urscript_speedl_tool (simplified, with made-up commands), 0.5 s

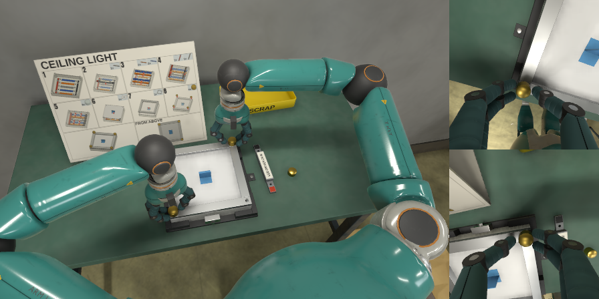R 28 665 517, 1 100 1, 100 -1 7, 26, tips 0 -22 146, 12 21 147, -12 21 147. L -117 665 300, 1 100 0, 90 -1 44, 25, tips 0 21 146, 12 -21 146, -12 -21 147. Base. Camera 738, 1 81 59, 100 -1 0

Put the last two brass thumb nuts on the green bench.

right: speedl(in_tool([0.002, 0.001, 0.005, -0.01, -0.01, 0.66]), a=5)
right: rq_move(223)
right: set_thumb([0.000, 0.000, 0.001])
right: set_index([0.000, -0.002, -0.002])
right: set_middle([0.000, -0.013, 0.000])
left: speedl(in_tool([-0.001, 0.000, 0.005, 0.00, 0.01, 0.66]), a=5)
left: rq_move(224)
left: set_thumb([0.000, -0.006, 0.001])
left: set_index([0.000, 0.004, 0.000])
left: set_middle([0.000, 0.004, 0.000])
set_base([0.000, 0.000, 0.000])
